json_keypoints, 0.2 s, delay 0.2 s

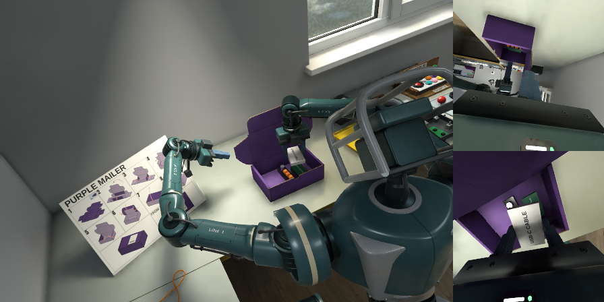R 504 44 916, 0 -1 -100, -8 -100 1, 54. L 540 293 974, 14 -81 -57, 99 17 1, 0. Base. Camera -367 358 1698, 79 -6 -61, -22 -96 -19
{"right": {"points": [504.4, 44.5, 1036.0, 506.9, 80.3, 915.7, 501.1, 7.0, 916.2]}, "left": {"points": [522.5, 390.4, 1042.5, 549.8, 294.8, 974.5, 530.1, 291.5, 974.3]}, "base": [0.0, 0.0, 0.000]}

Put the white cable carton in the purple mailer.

{"right": {"points": [496.0, 131.5, 1011.4, 490.8, 166.8, 891.4, 502.0, 95.8, 891.5]}, "left": {"points": [522.6, 390.4, 1042.4, 549.9, 294.8, 974.5, 530.1, 291.4, 974.2]}, "base": [-0.1, 0.1, 0.000]}
